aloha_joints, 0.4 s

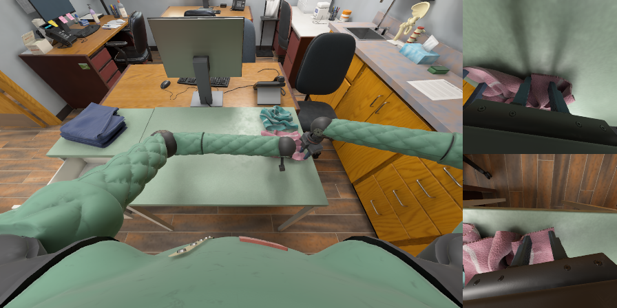R joints 66 68 -94 114 69 -70 -55, 622 -402 817, 0 0 -100, -97 -25 0, 35. L joints 57 8 -91 102 29 -85 79, 621 -255 820, 45 -13 -88, 29 96 0, 35. Torso joints 763. Base. Head 0 54. Camera 135 -6 1511, 58 0 -82, 0 -100 0
[1.002, 0.133, -1.596, 1.776, 0.510, -1.483, 1.371, 0.32, 1.148, 1.187, -1.635, 1.988, 1.213, -1.221, -0.953, 0.32, 0.763, 0.000, 0.000, 0.000, -0.002, 0.949]

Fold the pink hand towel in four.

[1.000, 0.131, -1.594, 1.768, 0.519, -1.479, 1.365, 0.25, 1.145, 1.184, -1.636, 1.980, 1.221, -1.219, -0.960, 0.22, 0.762, 0.000, 0.000, 0.000, -0.002, 0.949]
